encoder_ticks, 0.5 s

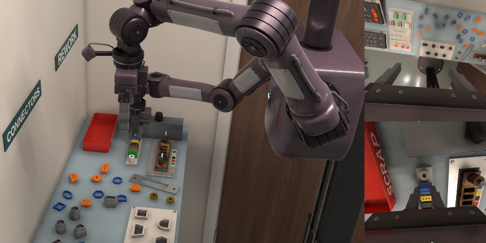R joints 27 21 25 50 -36 -81 -83, 525 -486 51, -1 0 -100, -100 5 1, 25. L joints 147 19 -133 88 -75 53 145, 508 153 522, 0 0 -100, 0 -100 0, 110. Torso joints 928. Base. Camera 418 1233 1138, -3 -86 -51, -100 0 7
2354,2282,2333,2616,1636,1123,1103,25,3725,2262,531,3055,1193,2652,3703,110,928,0,0,2048

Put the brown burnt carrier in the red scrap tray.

2352,2278,2341,2628,1630,1112,1106,40,3725,2262,531,3055,1193,2652,3703,110,928,0,0,2048
